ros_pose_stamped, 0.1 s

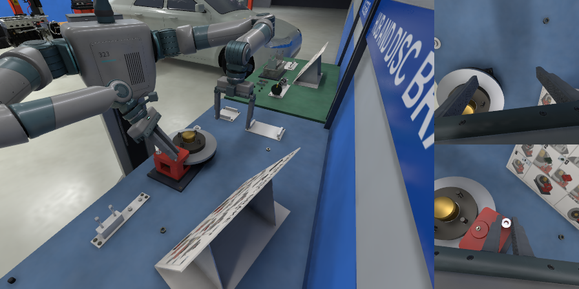R 500 -2 144, 40 41 -82, 71 -70 0, 19. L 500 271 180, 0 0 -100, 92 39 0, 126. Base. Camera 1006 -225 607, -60 50 -62, 62 78 2
right_pose: {position: {x: 0.5004, y: -0.0024, z: 0.1435}, orientation: {x: -0.880, y: -0.370, z: -0.276, w: 0.115}}
right_gripper: {position: 0.0194}
left_pose: {position: {x: 0.5000, y: 0.2711, z: 0.1797}, orientation: {x: -0.553, y: -0.833, z: 0.000, w: 0.000}}
left_gripper: {position: 0.1257}
base: {forward: 0.0000, left: 0.0000, turn_left: 0.000}

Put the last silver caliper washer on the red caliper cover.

right_pose: {position: {x: 0.5011, y: -0.0028, z: 0.1397}, orientation: {x: -0.880, y: -0.370, z: -0.276, w: 0.115}}
right_gripper: {position: 0.0000}
left_pose: {position: {x: 0.4999, y: 0.2712, z: 0.1797}, orientation: {x: -0.553, y: -0.833, z: 0.000, w: 0.001}}
base: {forward: -0.0001, left: 0.0001, turn_left: 0.000}
